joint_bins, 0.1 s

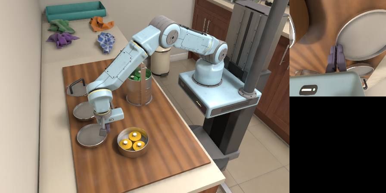R joints -20 57 -5 70 -12 63 87, 673 194 875, 0 0 -100, 100 0 0, 3. Torso joints 526. Base. Camera 730 831 1544, -27 -74 -62, -94 34 0

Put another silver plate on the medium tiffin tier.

128 124 127 127 126 135 126 0 128 128 128 128
